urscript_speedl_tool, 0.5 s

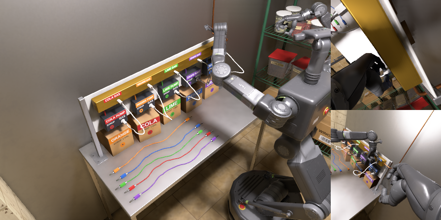R 652 645 1433, -46 88 -12, -86 -41 30, 18, tips 17 24 106, 17 70 108, 6 44 74, -10 40 66, -21 39 59. L 322 754 1459, 54 53 66, 43 -84 32, 2, tips 18 -35 106, 18 -59 109, 7 -45 63, -10 -43 56, -22 -42 51. Base. Camera 1103, -4 64 77, 100 6 0

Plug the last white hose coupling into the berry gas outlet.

speedl(in_tool([0.000, 0.000, 0.000, 0.00, 0.00, 0.00]), a=5) # right
rq_move(207) # right
set_thumb([0.000, 0.000, 0.000]) # right
set_index([0.000, 0.000, 0.000]) # right
set_middle([0.000, 0.000, 0.000]) # right
set_ring([0.000, 0.000, 0.000]) # right
set_little([0.000, 0.000, 0.000]) # right
speedl(in_tool([-0.017, 0.000, -0.029, 0.00, 0.00, 0.00]), a=5) # left
rq_move(206) # left
set_thumb([-0.001, 0.027, 0.002]) # left
set_index([-0.003, -0.029, -0.001]) # left
set_middle([0.000, 0.002, 0.010]) # left
set_ring([0.000, 0.003, 0.008]) # left
set_little([-0.001, 0.002, 0.006]) # left
set_base([0.000, 0.000, 0.000])
